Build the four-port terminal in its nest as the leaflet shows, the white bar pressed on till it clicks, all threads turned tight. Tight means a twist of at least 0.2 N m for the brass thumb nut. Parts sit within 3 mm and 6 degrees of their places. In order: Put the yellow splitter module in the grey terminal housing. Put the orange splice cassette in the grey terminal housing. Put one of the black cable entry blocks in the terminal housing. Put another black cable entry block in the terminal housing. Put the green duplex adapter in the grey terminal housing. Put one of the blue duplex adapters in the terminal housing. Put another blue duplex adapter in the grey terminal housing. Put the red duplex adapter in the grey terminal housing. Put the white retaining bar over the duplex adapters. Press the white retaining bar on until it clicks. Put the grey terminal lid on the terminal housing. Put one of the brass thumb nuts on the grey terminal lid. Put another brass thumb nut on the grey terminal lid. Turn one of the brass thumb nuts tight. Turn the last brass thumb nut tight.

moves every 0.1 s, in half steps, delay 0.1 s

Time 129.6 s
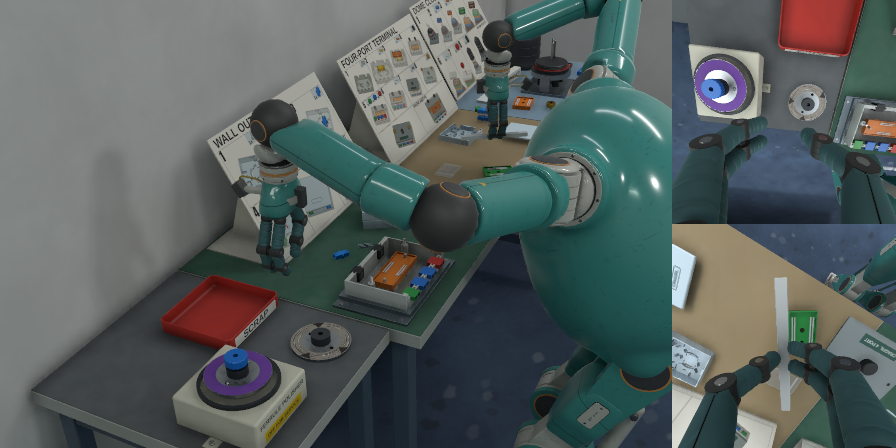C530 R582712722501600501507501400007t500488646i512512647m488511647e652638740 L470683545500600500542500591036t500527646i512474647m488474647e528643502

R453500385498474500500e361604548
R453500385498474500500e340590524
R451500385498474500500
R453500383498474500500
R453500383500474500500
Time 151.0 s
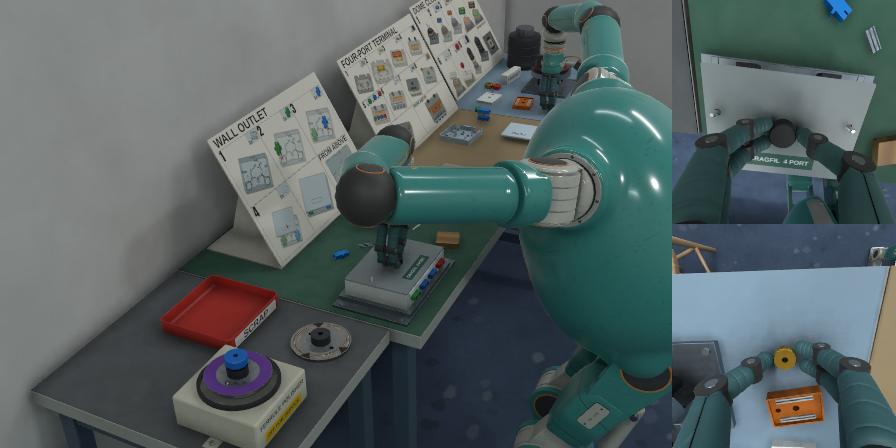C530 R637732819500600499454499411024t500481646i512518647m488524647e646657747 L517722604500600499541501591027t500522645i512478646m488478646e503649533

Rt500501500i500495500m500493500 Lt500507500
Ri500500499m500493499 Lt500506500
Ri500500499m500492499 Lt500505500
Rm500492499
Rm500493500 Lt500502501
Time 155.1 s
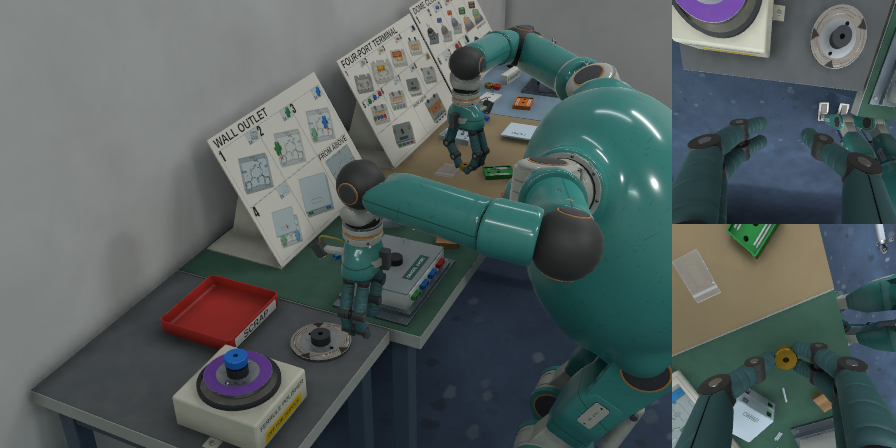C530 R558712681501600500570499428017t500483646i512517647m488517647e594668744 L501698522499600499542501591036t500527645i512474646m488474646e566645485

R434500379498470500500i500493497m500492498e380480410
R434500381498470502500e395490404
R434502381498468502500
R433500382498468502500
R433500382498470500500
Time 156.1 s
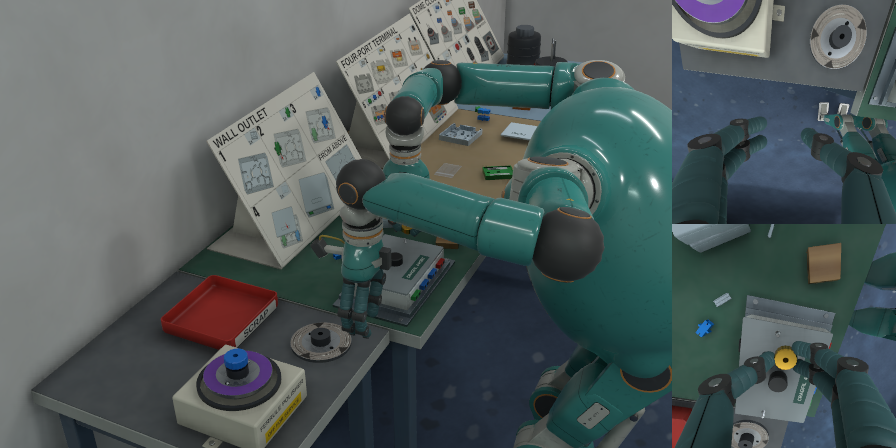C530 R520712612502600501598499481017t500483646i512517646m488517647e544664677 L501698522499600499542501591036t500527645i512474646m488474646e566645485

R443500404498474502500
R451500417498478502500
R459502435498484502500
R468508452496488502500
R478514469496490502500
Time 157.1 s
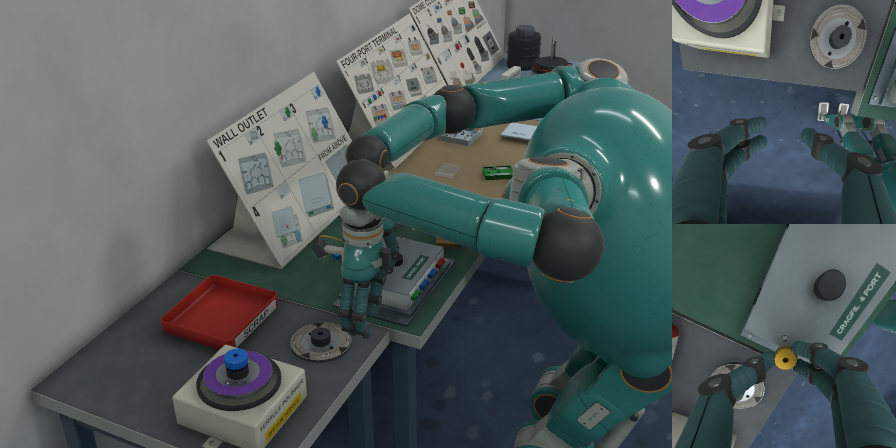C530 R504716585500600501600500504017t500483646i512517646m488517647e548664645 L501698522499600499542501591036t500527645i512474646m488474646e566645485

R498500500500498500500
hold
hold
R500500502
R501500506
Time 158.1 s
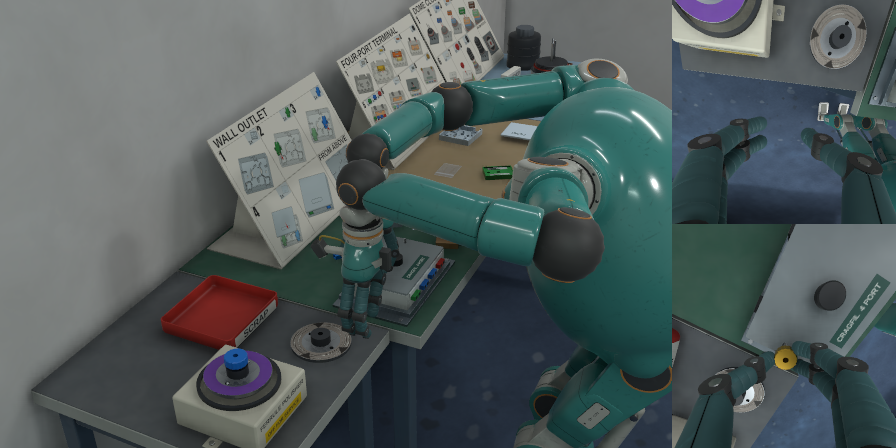C530 R504716588500600501600500505017t500483646i512517646m488517647e546663649 L501698522499600499542501591036t500527645i512474646m488474646e566645485

hold
R500500502
R500502500
R500506498
R500508498
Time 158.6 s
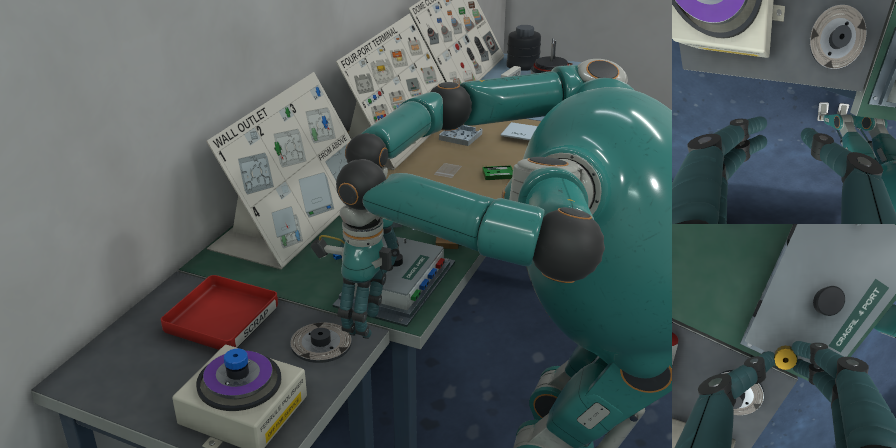C530 R504717589501600501600499505017t500483646i512517646m488517647e546664650 L501698522499600499542501591036t500527645i512474646m488474646e566645485

R500506498
R500506500
R500508500
R500508500
R500508500
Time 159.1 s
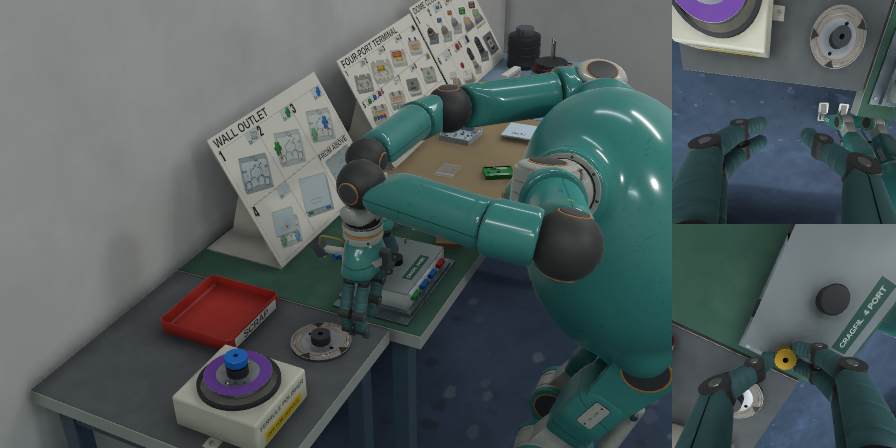C530 R504719589501600501600499505017t500483646i512516646m488517647e546665649 L501698522499600499542501591036t500527645i512474646m488474646e566645485

R500506502
hold
R500500500
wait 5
Rt500506498i500497499m500496498
Rt500501500i500499500m500499500
Rt500499500i500501500m500501500
Rt500497500i500502500m500503500
Rt500496500i500504500m500504500
Rt500494500i500507500m500508500
Rt500493499i500508500m500508499
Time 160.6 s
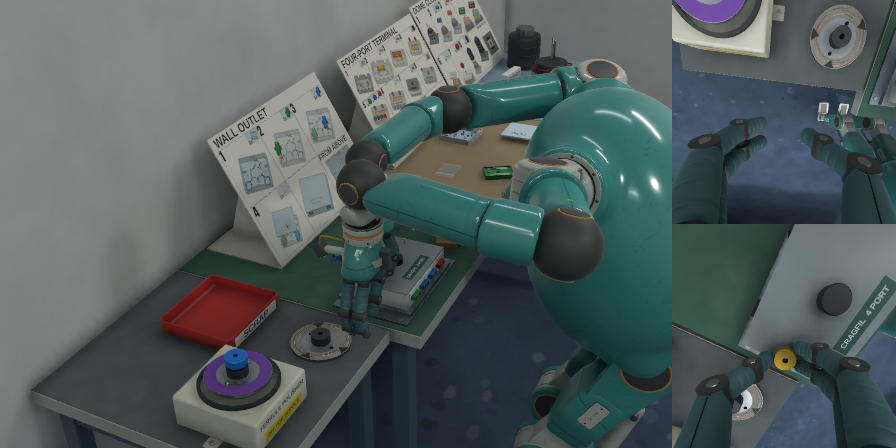C530 R504719589501600501600499505022t500479646i512518646m488519647e546665649 L501698522499600499542501591036t500527645i512474646m488474646e566645485

Ri500505500
Rm500503500
Rt500499500m500501500
R500492500
R500474500i500501501
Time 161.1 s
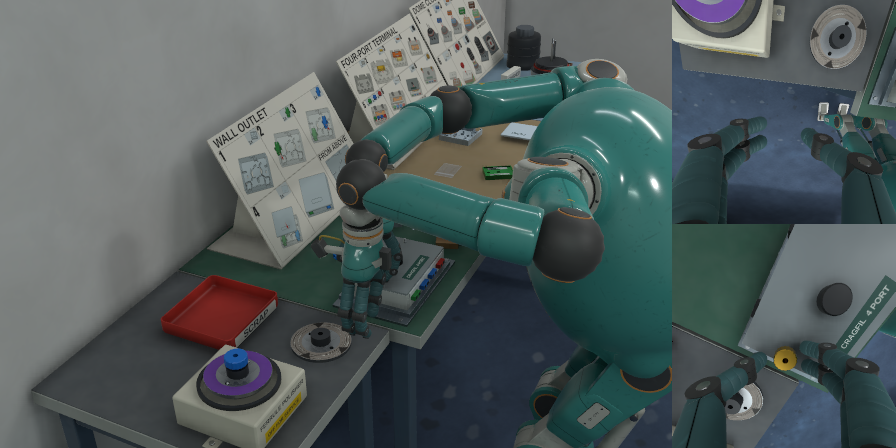C530 R504719589501600501600499505036t500473645i512525646m488527647e546665649 L501698522499600499542501591036t500527645i512474646m488474646e566645485

R500458500
R500452502
R500460502
R500478500
hold
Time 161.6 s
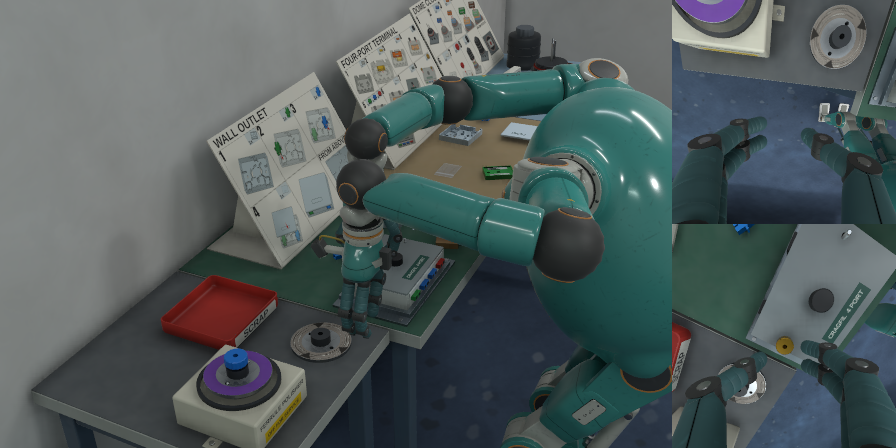C530 R504709589501600500600499505037t500473645i512526647m488526647e547660649 L501698522499600499542501591036t500527645i512474646m488474646e566645485

hold
hold
B500498501
B500493505
B499488509
B498483512
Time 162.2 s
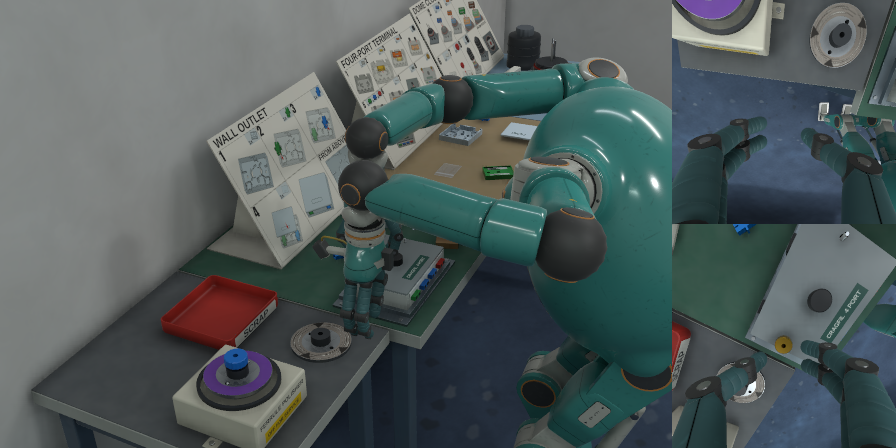C530 R506709590501600501600499506037t500473645i512526647m488526647e547660650 L503699523500600499540501592036t500527645i512474646m488474646e569645487

B498478515
B498473518
B498470521
B498467523
B498466524
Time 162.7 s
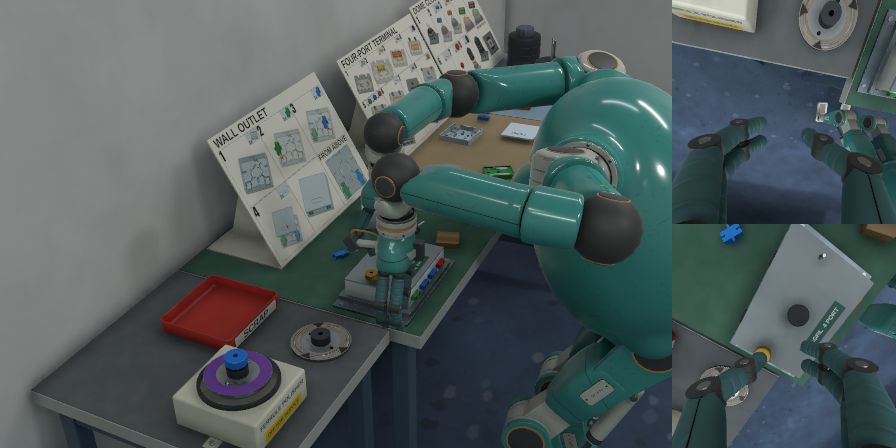C530 R513709594501600501599499513037t500473645i512526647m488526647e551660656 L515698527499600499534501594036t500527645i512474646m488474646e581645494

B498465525
B498464525
B498465524
B498466523
B498469522
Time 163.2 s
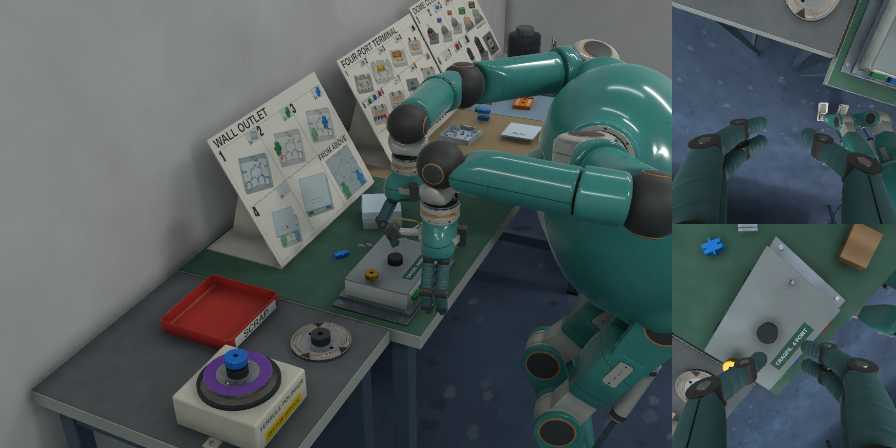C530 R524709602501600501598499522037t500473645i512526647m488526647e555660667 L532698536499600499525501597036t500527645i512474646m488474646e601645509

B499472519
B499476517
B499481514
B499486510
B499491506
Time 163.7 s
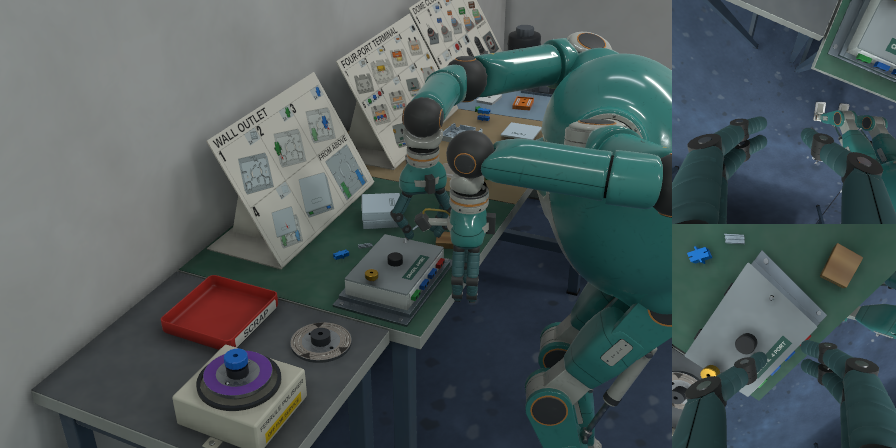C530 R531709608501600501596499528037t500473645i512526647m488526647e558660676 L543698543500600499519501598036t500527645i512474646m488474646e614645521

hold
hold
hold
hold
hold
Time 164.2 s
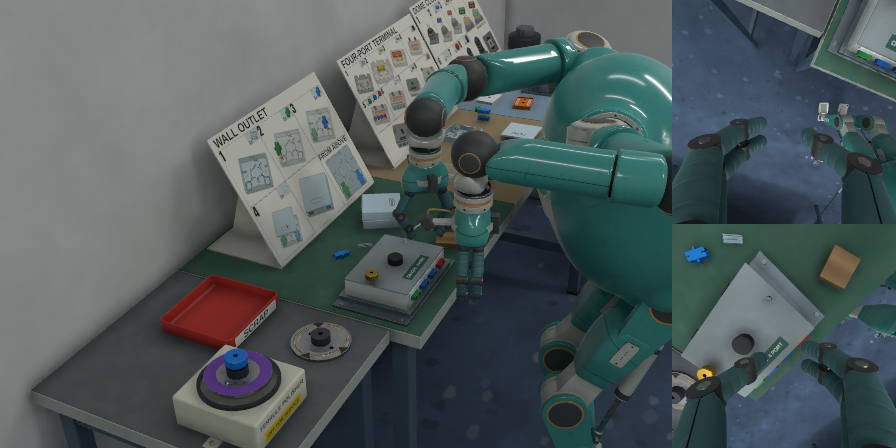C530 R531709609501600501596499529037t500473645i512526647m488526647e558660677 L544698543500600499518501598036t500527645i512474646m488474646e616645523

R507500521500506500500
R512500545500514500500
R516500564500520500500
R522502580500522498500
R526502595500526498500
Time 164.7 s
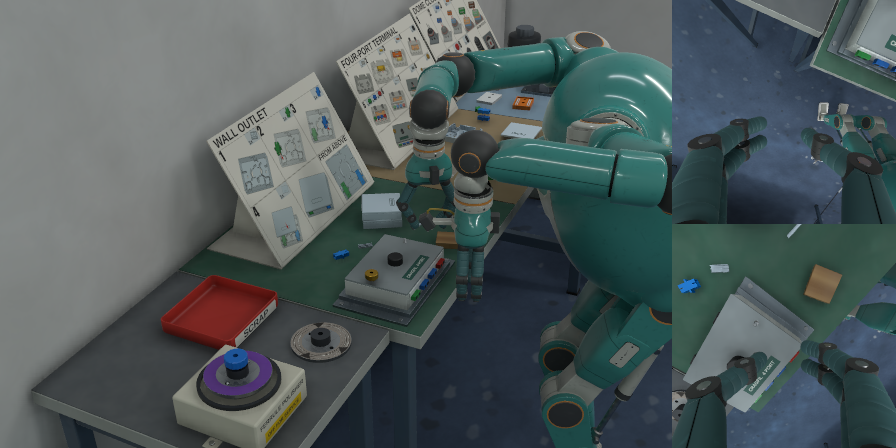C530 R534709620500600501598500518037t500473645i512526647m488526647e553661688 L544698543500600499518501598036t500527645i512474646m488474646e616645523

R530500605500532498500e478510614
R531500613500534498500e487488621
R531502619502536498500e498482623
R534502621502536498500e507492620
R533500619500536498500e517500619
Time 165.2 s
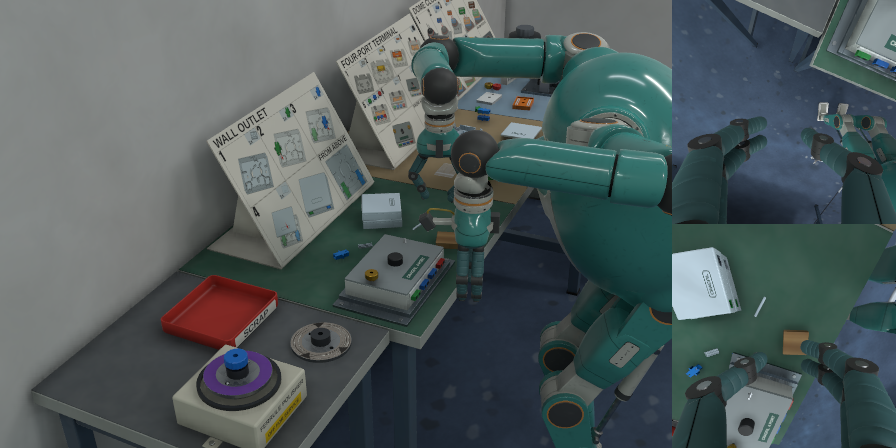C530 R542709650500600500599500487037t500473645i512526647m488526647e548662720 L544698543500600499518501598036t500527645i512474646m488474646e616645523

R533500617500536498500
R533500619501534496500
R531500619502534498500
R531500619502536498500
R531500619500536498500
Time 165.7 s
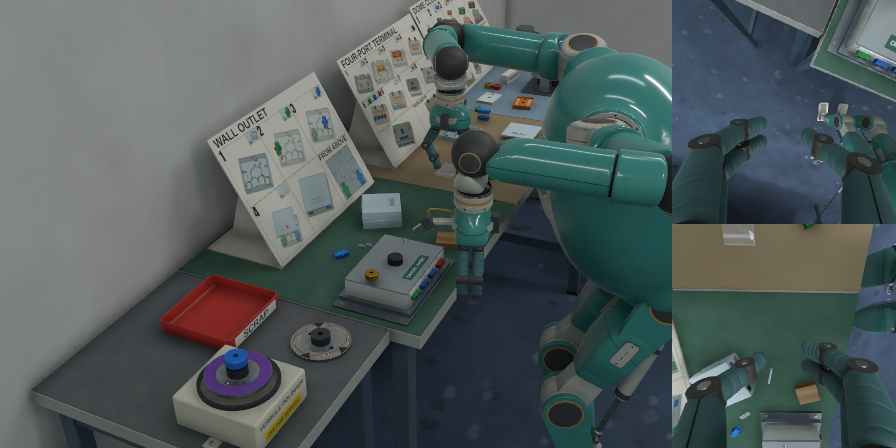C530 R552710683500600500589500455037t500473645i512526647m488526647e557663753 L544698543500600499518501598036t500527645i512474646m488474646e616645523

R531502619500536498500e588490608
R531502617502534498500e602480604
R531500619502534498500e615480594
R531500619502534500500
R533500619502536500500
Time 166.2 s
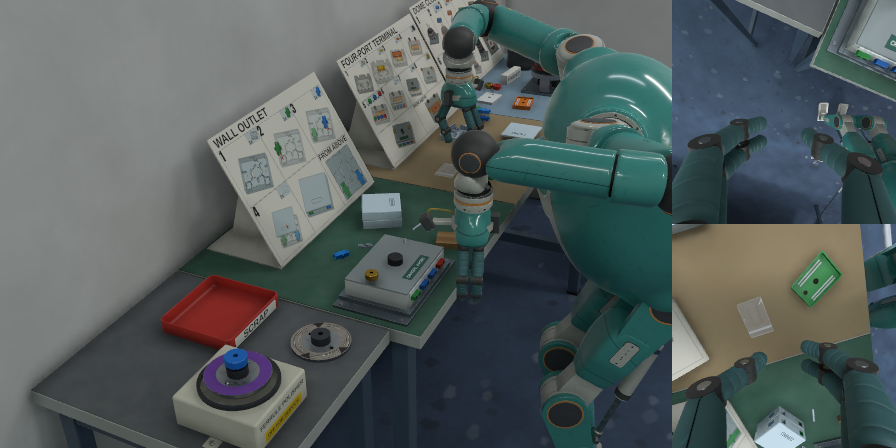C530 R561710719501600500567499426037t500473645i512526647m488526647e591659787 L544698543500600499518501598036t500527645i512474646m488474646e616646523

R531500617500536500500
R531502619500536498500
R531502619502534500500
R534500621502534500500
R534500621502536500500
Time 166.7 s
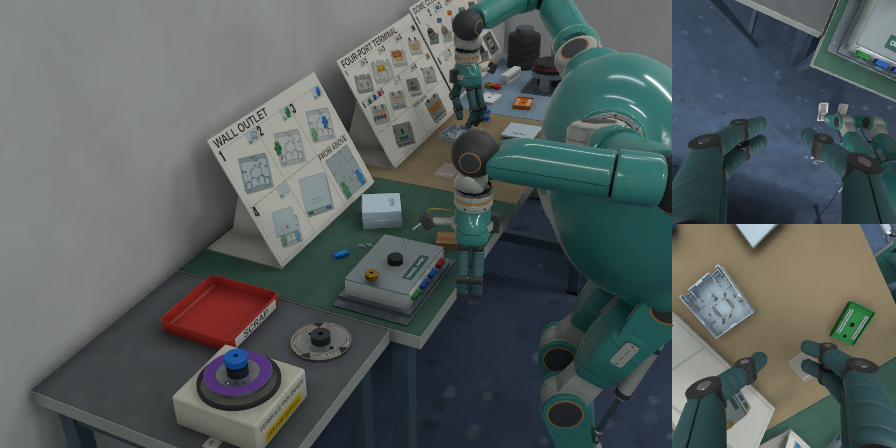C530 R570710751501600499539499408037t500473645i512526647m488526647e631645793 L544698543500600499518501598036t500527645i512474646m488474646e616646523

R533502619502536500500
R531502619502534500500
R531500619502534500500
R534500621502536500500
R533502619502536500500e532486484
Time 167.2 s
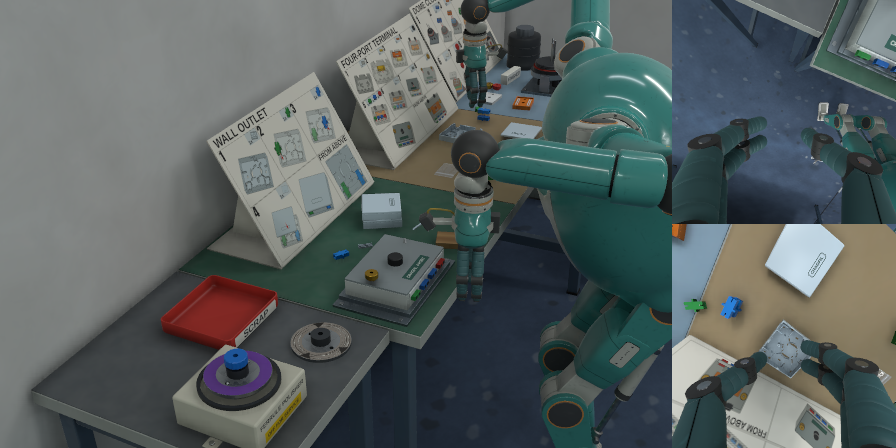C530 R578710781501600500509499400037t500473645i512526647m488526647e649635787 L544698543500600499518501598036t500527645i512474646m488474646e616645523

R533502619502534500500e519496492
R533502619502534500500e510498497
R533502619502536500500
R533502619502536500500
R533504617502534500500
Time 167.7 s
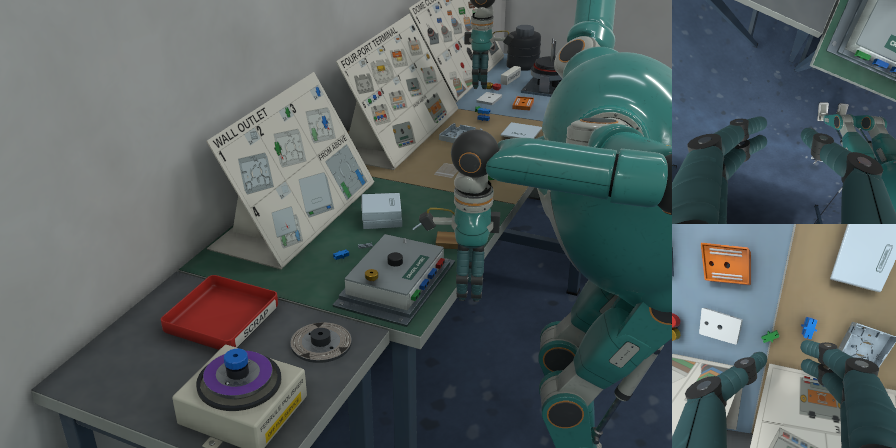C530 R588711814500600499475499403037t500473645i512526647m488526647e653633785 L544698543500600499518501598036t500527645i512474646m488474646e616645523

R531502617502534500500
R531500617502536500500
R533502615502534500500
R530504609502532500500
R527508597502530500500
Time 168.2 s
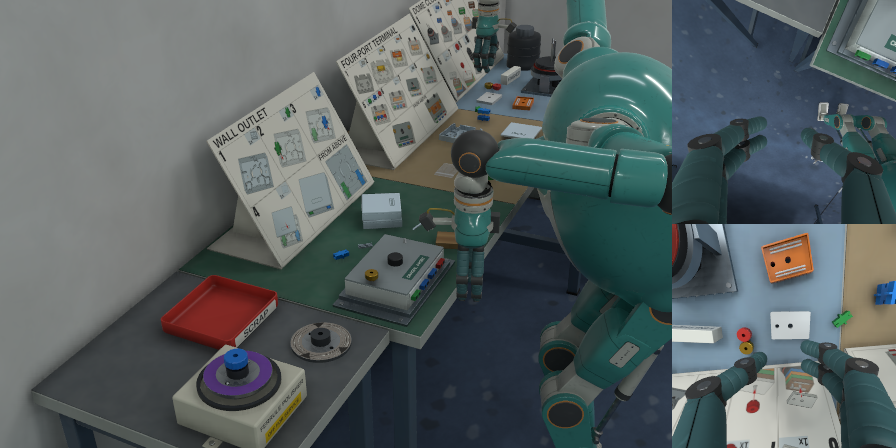C530 R596711846500600499446499416037t500473645i512526647m488526647e645639790 L544698543500600499518501598036t500527645i512474646m488474646e616645523

R522524576504524499500
R515542555504520499500
R508548531502512500500
R503546512
R501536504
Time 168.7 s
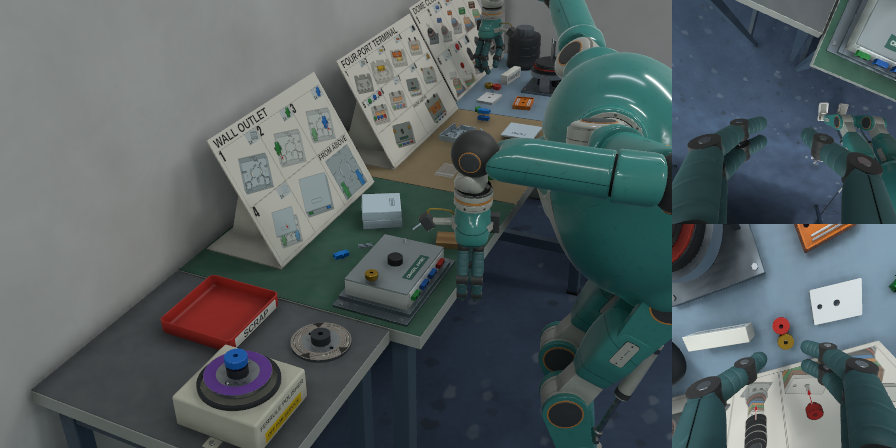C530 R601720861500600500431499427037t500473645i512526647m488526647e633650795 L544698543500600499518501598036t500527645i512474646m488474646e616645523

R500526500
R500512500
hold
hold
R498510500
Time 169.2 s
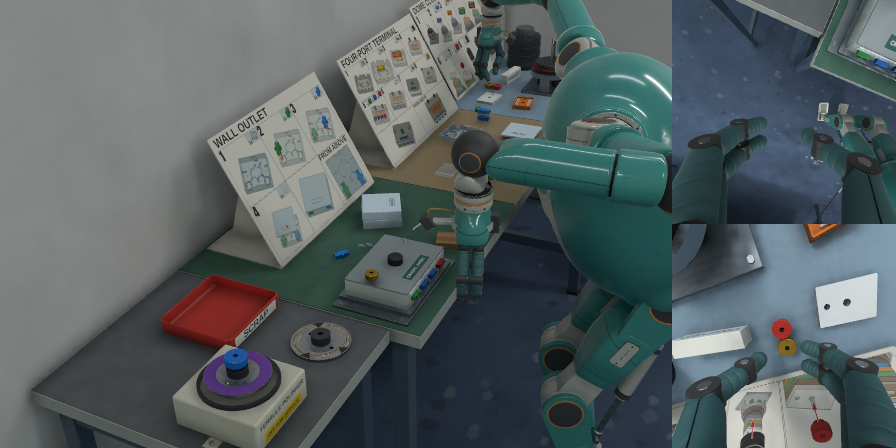C530 R601725861500600500431500427037t500473645i512526647m488526647e632652795 L544698543500600499518501598036t500527645i512474646m488474646e616645523

R496522501
R496528501
R498528498
R500524500
R500516500
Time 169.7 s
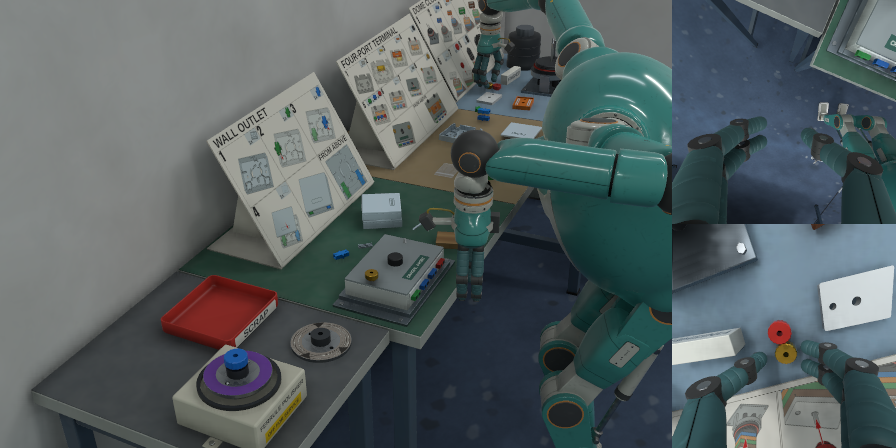C530 R600732861500600500431500427037t500473645i512526647m488526647e631655796 L544698543500600499518501598036t500527645i512474646m488474646e616645523

R500508500
hold
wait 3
Rt500505500i500494500m500495500 Lt500498500i500501500m500501500
Lt500495499i500504499m500504499
Rm500495500 Lt500499500i500501500m500501500
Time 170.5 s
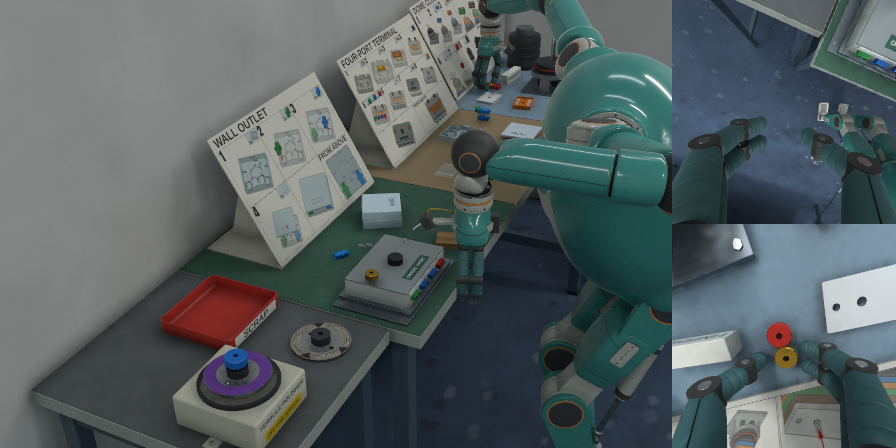C530 R600732861500600500431500427033t500475645i512525647m488525647e631655796 L544698543500600499518501598035t500527645i512474646m488474646e616645523

Rt500505500i500494499m500495500 Lt500496499i500504499m500504499
Rt500505500i500494500m500495500 Lt500501501i500500501m500500501
Rm500495500
Rt500505500i500495500m500495500
Rt500499500i500494499m500495500 Lt500501500
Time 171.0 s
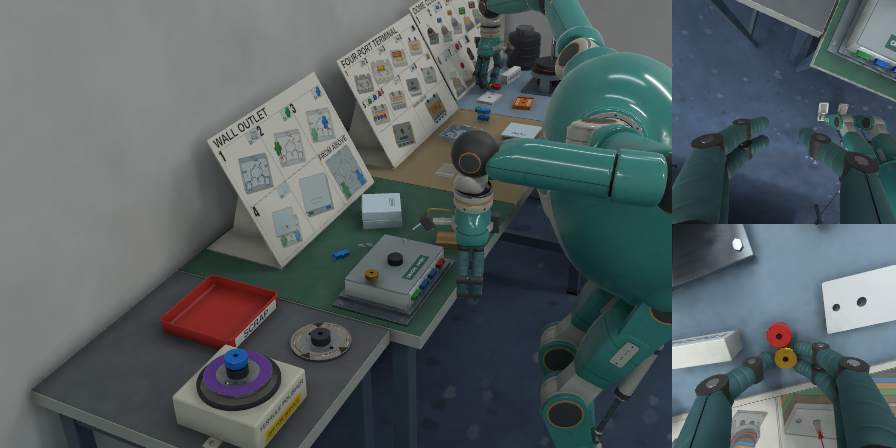C530 R600732861500600500431500427020t500481645i512519647m488518647e631655796 L544698543500600499518501598032t500525646i512476647m488476647e616645523

Rt500501500i500498499m500499500
Rt500504499i500496499m500498499
Rt500509497i500495498m500497498
Rt500510496i500493498m500494498
R500488500m500494498 L495502507500486500500
